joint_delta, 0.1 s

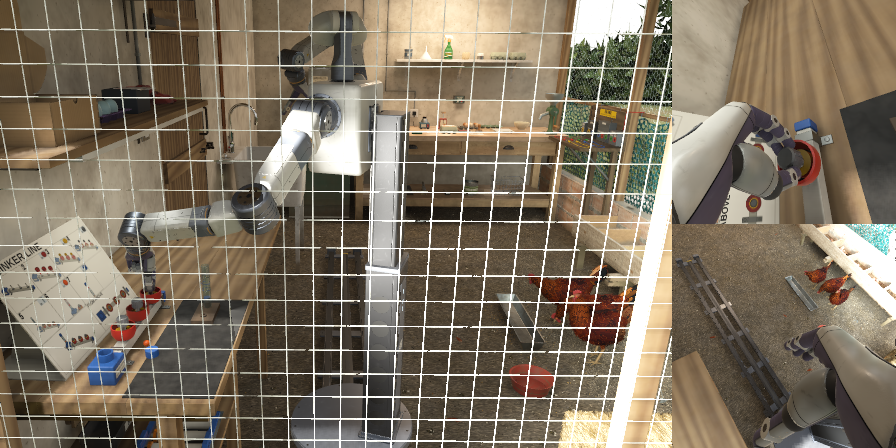R joints -17 142 51 139 -48 98 28, 300 -251 1350, 38 -8 -92, -61 -77 -18, 96, tips 15 -12 123, 21 106 124, 4 106 125, -13 107 122, -28 104 102. L joints 5 57 -9 75 95 -65 -74, 462 476 948, 1 0 -100, -58 82 0, 20, tips 16 -30 124, 24 -65 125, 6 -64 125, -10 -42 56, -22 -42 51. Torso joints 894. Base. Camera -456 1618 1571, 29 -91 -31, -95 -31 1

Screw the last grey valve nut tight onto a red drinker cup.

R500498499501499500500500 L647468414381497314257485t501483494i499509497m500507497r500501501l500500500 B500500500
